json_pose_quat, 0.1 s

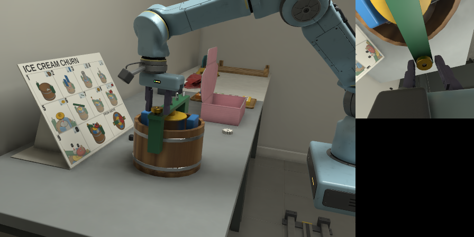R 608 266 191, 0 0 -100, -99 13 0, 38. Base. Camera 320 1040 407, 26 -92 -28, -95 -29 7
{"arm": {"position": [0.608, 0.266, 0.191], "rotation": [0.001, -0.659, 0.753, 0.000], "gripper": 0.038}, "base": [0.000, 0.000, 0.000]}

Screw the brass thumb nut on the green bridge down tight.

{"arm": {"position": [0.608, 0.275, 0.191], "rotation": [0.001, -0.820, 0.573, 0.000]}}
